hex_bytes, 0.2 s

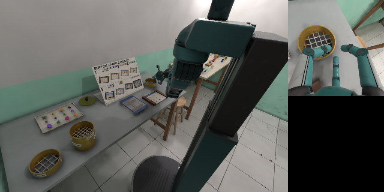R 187 592 1160, -6 72 69, 99 14 -6, 32, tips 0 -24 152, 21 12 152, -21 12 152. Camera 666, 5 57 82, 100 -8 0

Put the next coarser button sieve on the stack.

78281C914800800800D478008008007EE7F67F48127F57F4
